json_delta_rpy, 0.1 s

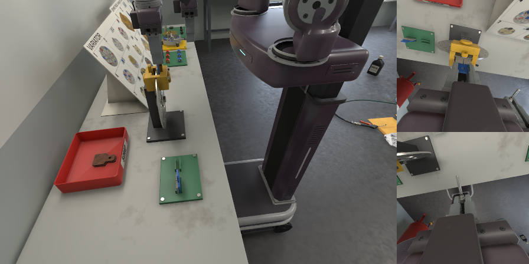R 285 -110 1061, 0 0 -100, -1 -100 0, 12. L 388 64 1073, 0 0 -100, -1 -100 0, 23. Base. Camera 330 632 1303, -5 -73 -68, -99 11 -4

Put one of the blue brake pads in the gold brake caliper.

{"right": {"grip": 0.00}, "left": {"position": {"x": 0.0, "y": 0.0, "z": -2.2}, "grip": 0.00}}
